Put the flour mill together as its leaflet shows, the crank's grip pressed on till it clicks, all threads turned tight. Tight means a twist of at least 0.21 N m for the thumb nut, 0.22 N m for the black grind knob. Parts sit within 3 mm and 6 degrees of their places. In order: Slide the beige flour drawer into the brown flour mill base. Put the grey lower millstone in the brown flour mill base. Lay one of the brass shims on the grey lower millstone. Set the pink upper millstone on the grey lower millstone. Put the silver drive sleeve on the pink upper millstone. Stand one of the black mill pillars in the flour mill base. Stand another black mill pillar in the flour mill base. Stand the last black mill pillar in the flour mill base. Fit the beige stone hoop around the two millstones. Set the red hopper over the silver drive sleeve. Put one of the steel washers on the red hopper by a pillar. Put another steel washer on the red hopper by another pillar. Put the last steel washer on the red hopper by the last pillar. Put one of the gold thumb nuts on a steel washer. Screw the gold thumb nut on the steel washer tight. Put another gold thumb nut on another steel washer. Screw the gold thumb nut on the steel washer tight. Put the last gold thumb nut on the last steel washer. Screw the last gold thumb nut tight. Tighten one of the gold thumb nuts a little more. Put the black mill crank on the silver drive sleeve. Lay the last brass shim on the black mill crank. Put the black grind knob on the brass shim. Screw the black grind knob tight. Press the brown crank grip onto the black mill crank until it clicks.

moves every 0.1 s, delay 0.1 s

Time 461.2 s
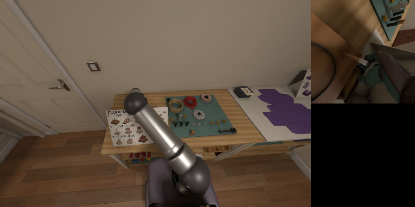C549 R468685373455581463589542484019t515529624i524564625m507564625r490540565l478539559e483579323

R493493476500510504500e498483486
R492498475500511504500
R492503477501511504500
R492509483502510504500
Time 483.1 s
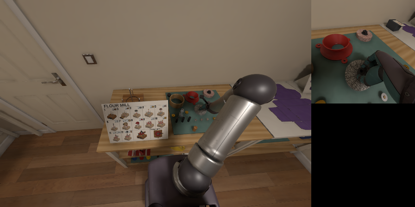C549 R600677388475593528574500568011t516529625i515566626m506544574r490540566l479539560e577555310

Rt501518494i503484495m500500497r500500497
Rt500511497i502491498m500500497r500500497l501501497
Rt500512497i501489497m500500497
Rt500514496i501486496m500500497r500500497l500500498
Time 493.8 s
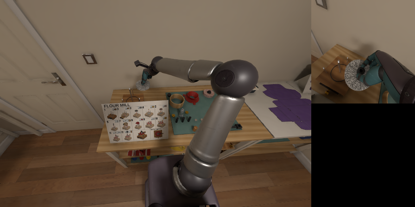C549 R476616399466594493481501598009t519531624i517565625m506545562r490543556l478541551e552543307

R440510505500486500500e478528541
R451508504500488501500
R464506502500491501500
R480502501
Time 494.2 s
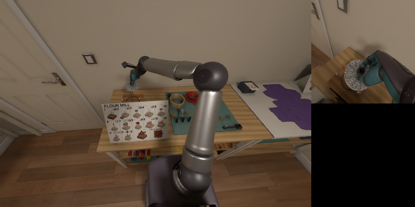C549 R456620401468594487465502594009t519531624i517565625m506545562r490543556l478541551e545551320

R491500500
Rt502525490
hold
hold
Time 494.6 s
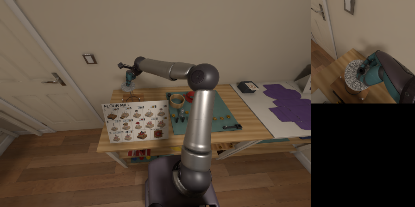C549 R451621401468594485461501592009t519531624i517565625m506545562r490543556l478541551e542554323

hold
hold
R503497499
R504496499
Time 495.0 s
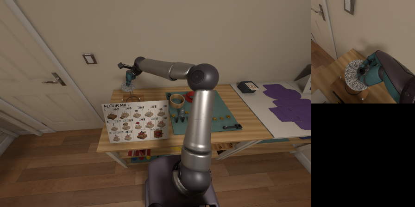C549 R451621401468594485461501592009t518531624i517565625m506545562r490543556l478541551e542554323

hold
hold
hold
hold
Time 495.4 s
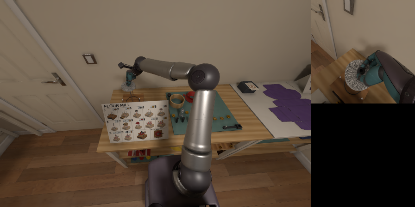C549 R451621401468594485461501592009t518531624i517565625m506545562r490543556l478541551e543554323

R502499499501500500500
R502501499502500501500
R503503499503500501500
R503504499
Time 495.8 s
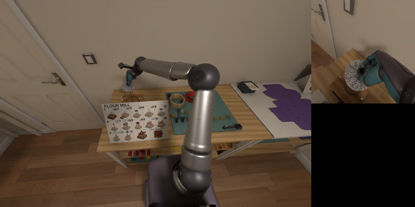C549 R451621401468594486461500592009t518531624i517565625m506545562r490543556l478541551e543554323

R503504500
R502504499
R501505499
R501505499
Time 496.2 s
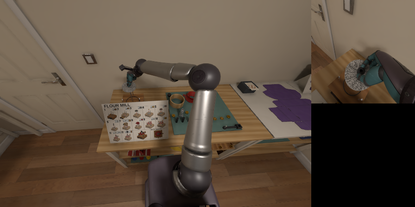C549 R452623402468594488461499592009t518531624i517565625m506545562r490543556l478541551e543554323

R501504499
R502504499
R502504498
R501504498
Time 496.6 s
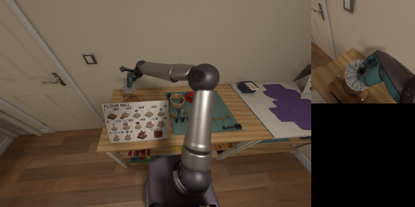C549 R452626402468594488461499592009t518531624i517565625m506545562r490543556l478541551e543554323

R501503499
hold
R502500499
hold
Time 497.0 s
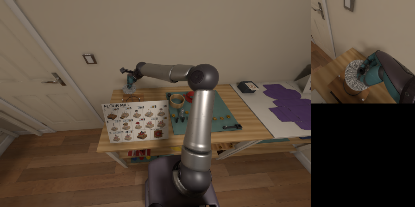C549 R452628402468594488461499592009t518531624i517565625m506545562r490543556l478541551e543555324

R502498499
hold
hold
R501506499
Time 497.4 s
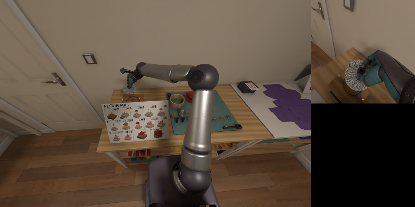C549 R452628402468594488461499592009t518531624i517565625m506545562r490543556l478541551e543555324

R501516499
R501528499
R501534499
R502537499
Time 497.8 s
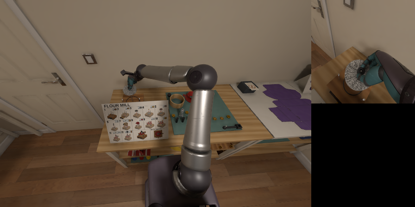C549 R452632402468594488461498592009t518531624i517565625m506545562r490543556l478541551e542556325

R502537499
R501537499
R501538499
R501537500
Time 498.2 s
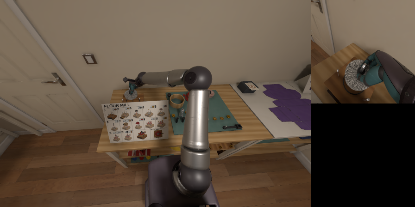C549 R452645402467594488461499592009t518531624i517565625m506545562r490543556l478541551e540560329

R501535499
R501529499
R502522499
R501514499
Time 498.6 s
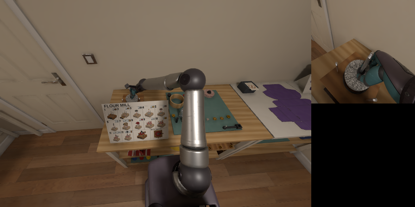C549 R452657402468594488461499592009t518531624i517565625m506545562r490543556l478541551e537564332

R501509499
R501505499
hold
hold
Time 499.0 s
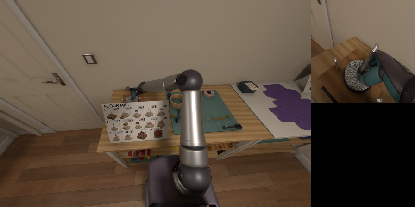C549 R452662402468594488461499592009t518531624i517565625m506545562r490543556l478541551e536566333

hold
R501499500t502516495i501485495
Rt500503499i500497499
Rt500498500i500502500
Rt500497500i500504500
Rt500491500i500508501m500499502r500499501l500499501
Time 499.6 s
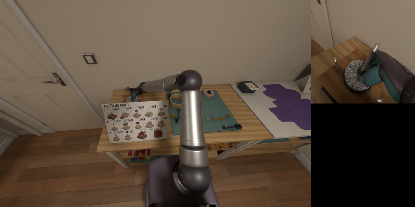C549 R452662402467594488461498592012t517528624i517566625m506545562r490543556l478541551e536566334

Rt499491500i500508501m500499506r500497503l501498503
Rt498493500i499504500m500498507r500498506l501498505
Rt498498500m500499507
R502494498m500500506r500500503
